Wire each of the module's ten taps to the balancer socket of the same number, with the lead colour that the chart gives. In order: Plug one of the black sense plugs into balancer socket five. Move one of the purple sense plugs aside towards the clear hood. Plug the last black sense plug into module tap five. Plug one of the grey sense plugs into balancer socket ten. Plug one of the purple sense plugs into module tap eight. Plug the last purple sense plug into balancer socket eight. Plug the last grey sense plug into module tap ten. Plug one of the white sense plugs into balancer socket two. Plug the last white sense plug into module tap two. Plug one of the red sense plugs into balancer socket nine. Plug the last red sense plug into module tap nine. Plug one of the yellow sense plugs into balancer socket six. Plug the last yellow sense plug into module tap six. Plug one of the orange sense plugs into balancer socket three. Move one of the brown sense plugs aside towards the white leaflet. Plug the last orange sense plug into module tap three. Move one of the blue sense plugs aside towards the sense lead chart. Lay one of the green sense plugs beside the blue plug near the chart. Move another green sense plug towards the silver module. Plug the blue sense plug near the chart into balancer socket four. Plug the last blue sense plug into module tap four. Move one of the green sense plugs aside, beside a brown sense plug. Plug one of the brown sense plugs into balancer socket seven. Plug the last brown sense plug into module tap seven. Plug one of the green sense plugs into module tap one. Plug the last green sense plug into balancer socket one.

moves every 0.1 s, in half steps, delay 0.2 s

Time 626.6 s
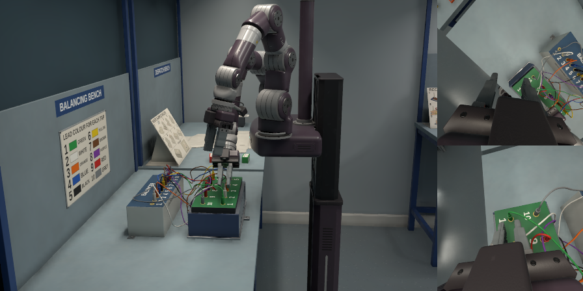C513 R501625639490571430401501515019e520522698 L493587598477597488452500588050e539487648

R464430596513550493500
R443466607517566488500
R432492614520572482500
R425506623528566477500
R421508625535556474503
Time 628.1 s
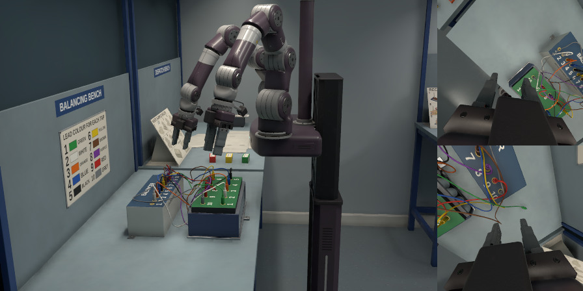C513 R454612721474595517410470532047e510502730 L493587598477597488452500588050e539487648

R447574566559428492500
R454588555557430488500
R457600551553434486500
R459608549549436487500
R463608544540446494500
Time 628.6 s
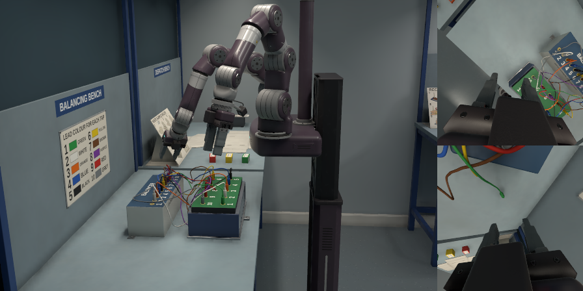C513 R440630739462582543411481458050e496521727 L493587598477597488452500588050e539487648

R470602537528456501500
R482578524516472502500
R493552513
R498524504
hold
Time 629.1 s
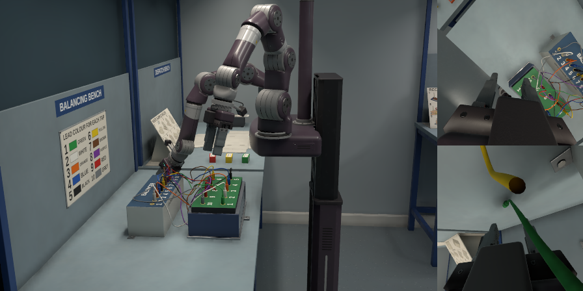C513 R432655748449572548432501426050e487548728 L492587598477597488452500588050e539487648

R502500502500498502500
hold
R500498502
R500498502500500500479
R502504500498496500500
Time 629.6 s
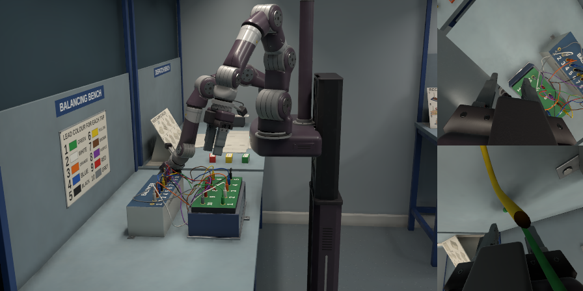C513 R432657748448571547433501425050e487552728 L493587598477597488452500588050e539487648

R504514500498490502500
R502524500500480502500e495518509 Le500502500
R500532498500474502500
R502530498498482500500
R502524500498492500500
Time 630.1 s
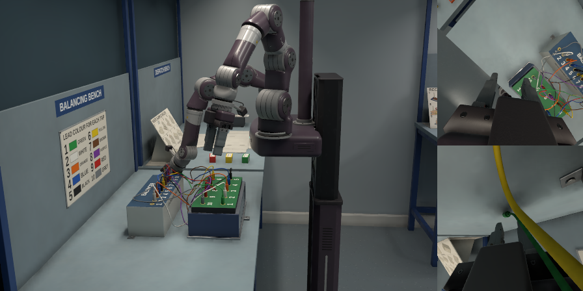C513 R432661748443570542441500419029e486554729 L493587598477597488452500588050e539487648

R502516502
R502508502
hold
R502500502
hold
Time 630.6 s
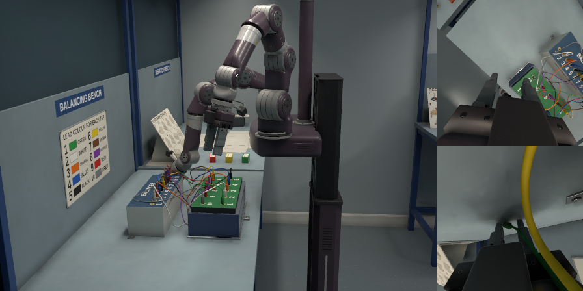C513 R432666747441571538446500416029e486559731 L493587598477597488452500588050e539488648

R502500502500500500471
hold
hold
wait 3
R502488500
R502474502
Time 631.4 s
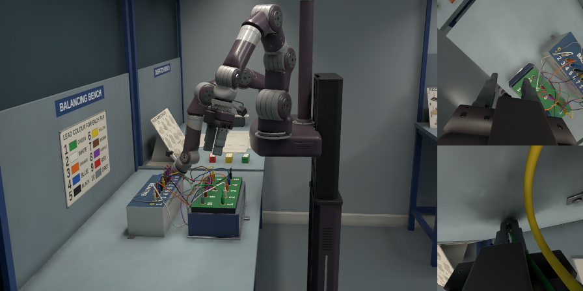C513 R432666747441571538446500416011e486559731 L493587598477597488452500588050e539488648

R502442502494506503500
R502412504490512503500
R503384506484520504500
R505370506478528504500
R516366498472536505500
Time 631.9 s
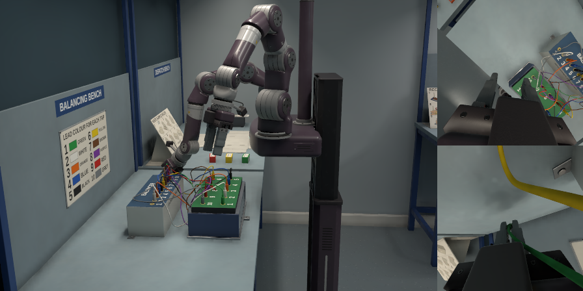C513 R432655747441571538443496418011e487549732 L492587598477597488452500588050e539488648

R531374487470540505500
R560404463466544506500
R588436440464546506500
R607470426463548508500
R610492422463548508500
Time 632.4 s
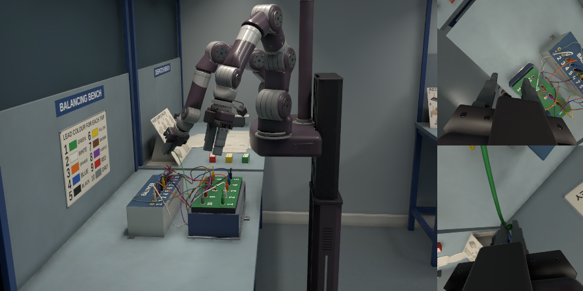C513 R438624744448577536422474443011e499518733 L493587598477597488452500588050e539488648

R603504412460550506500
R592506402458550506500
R568506388456552507500
R543506377454552507500
R518506367455552509500
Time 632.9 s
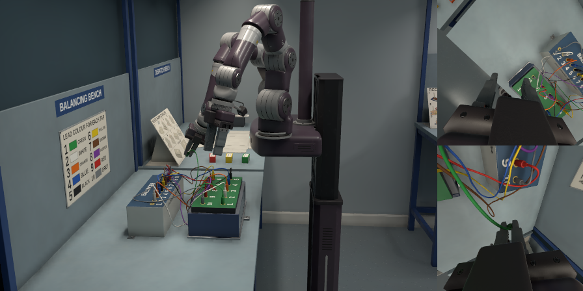C513 R466621719456585528411455497011e514510722 L493587598477597488452500588050e539488648

R501508363455552509500
R491506362455552509500
R489506362457550509500
R489504360457548511500
R487502361459546510500
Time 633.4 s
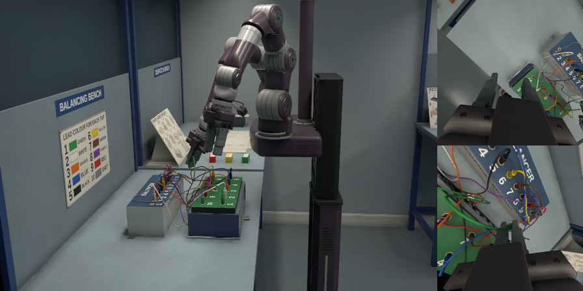C513 R468623685459590514427458554011e519514709 L493587598477597488452500588050e539488648

R479498361459544510500
R466494367461542508500
R439488378463540508500
R414482395467538510500
R396492415469534509500
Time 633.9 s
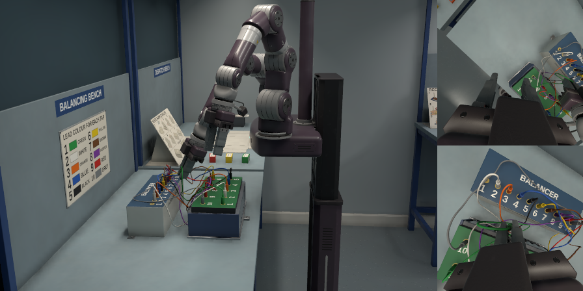C513 R462623650455589501459479589011e519526696 L493587598477597487452500588050e539488648

R394510433473530509500
R427530460479520506500
R466542482487512505500
R489536493
R500526500496502502500
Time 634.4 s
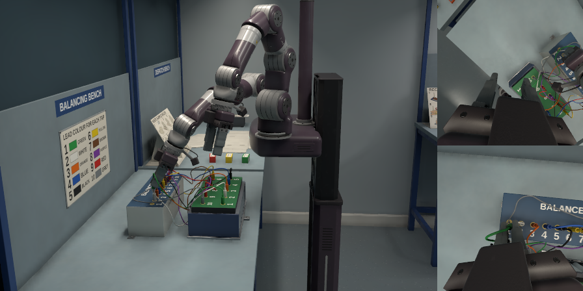C513 R440625633451587495485497599011e509553689 L492588598477597488452500588050e539487648

R502512500
R502508502
hold
hold
hold
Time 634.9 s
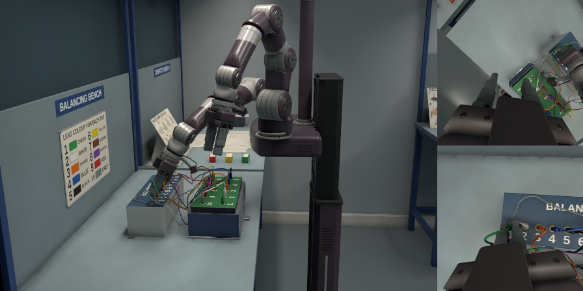C513 R439630632449586494486499599011e509560689 L493587598477597488452500588050e539487648

hold
hold
hold
R502498504
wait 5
R507486505500496502500
R513470507500492502500
R517452508500488502500
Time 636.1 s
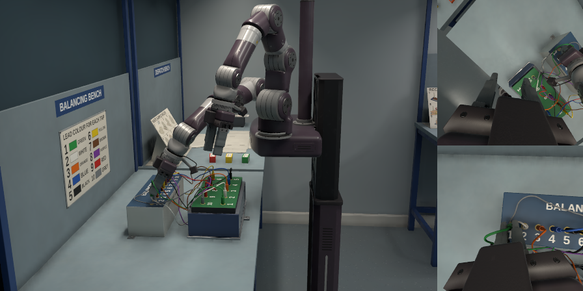C513 R439631632450586494486499599011e509560689 L493587598477597488452500588050e539487648

R515440508500486500500
R504438502498486500500
R493444495498488502500
R479464488500488502500
R468486485500490502500
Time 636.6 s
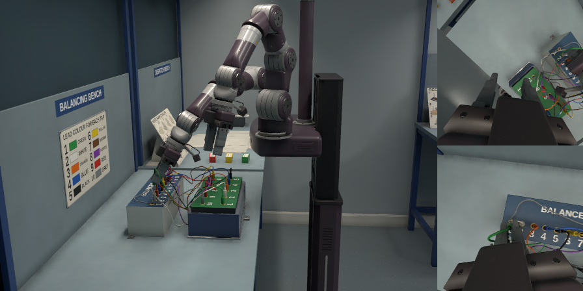C513 R442619633449585488476500597011e510544691 L493587598477597488452500588050e539487648

R468514487
R475532489498498502500
R487550495
R498558500
R511552507500500500500
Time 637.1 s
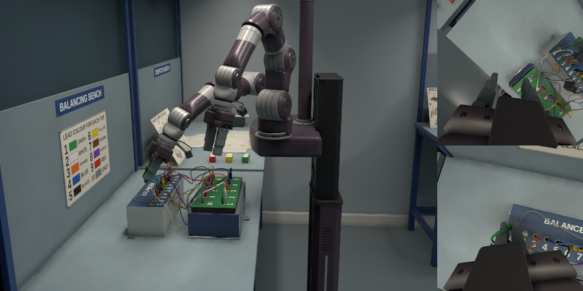C513 R436617630449585485470499595011e507552691 L493587598477597488452500588050e539487648

R519538512500500498500
R528522519502500496500
R530510521502500496500
R522502514502500496500
R511500507
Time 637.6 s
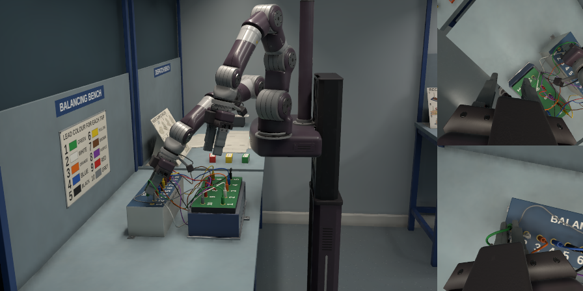C513 R436630630449585484469499595011e507557691 L493587598477597488452500588050e539487648

hold
hold
R507502509500500498500
R512506515498500496500
R512510515498500496500
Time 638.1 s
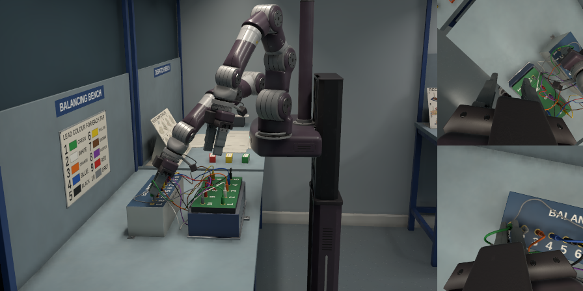C513 R440631632452586485469499595011e508554691 L493587598477597488452500588050e539487648

R507512509
R504510500
R501506492
R497502486
R494498483
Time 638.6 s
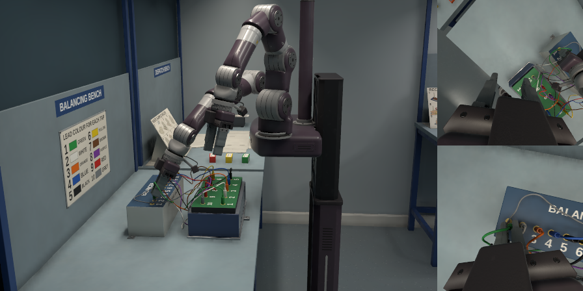C513 R441633634453587484469501595011e507553692 L493587598477597488452500588050e539487648

R492498481
R492496479
R490498479e499564492 Le498500500
R492498485e504574498
R497498494e504554500 Le495498494
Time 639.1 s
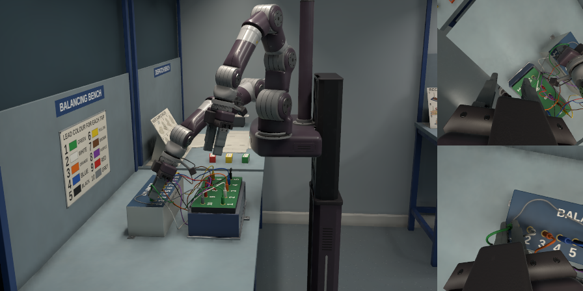C513 R439634629454587485469501595011e507562690 L493587598477597488452500588050e539487648

R502494500e502510498
R505492512
R509488525
R511482531e497410506 Le498502498
R511484531e499436508
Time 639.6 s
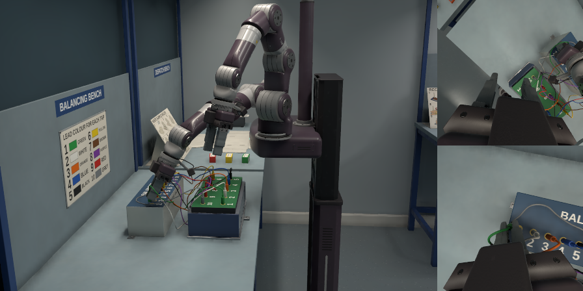C513 R438633628453587484469501595011e507567689 L493587598477597488452500588050e539487648

R508490521e498466504 Le498500496
hold
hold
hold
R504504502
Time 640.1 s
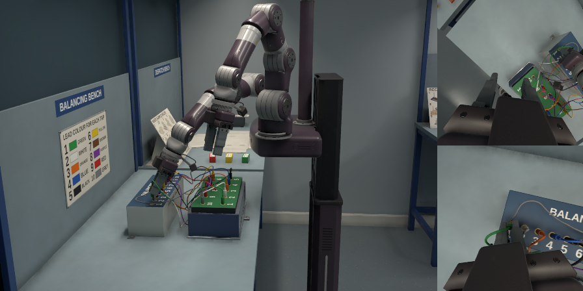C513 R440631632453587484469501595011e507553691 L493587598477597488452500588050e539487648

R506510503502500500500
R506510503
R500506502
R498504500
R498504500
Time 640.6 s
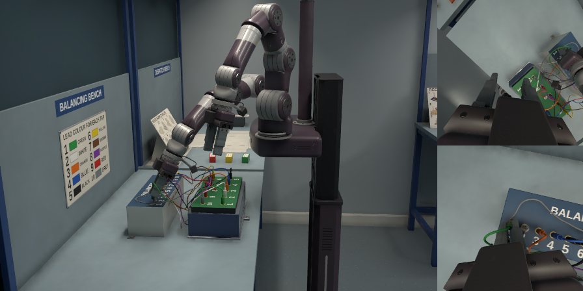C513 R440633632454587485469500595011e507554690 L493587598477597488452500588050e539487648

R500506502
R502508504
R502506504
hold
R504502504500500500500
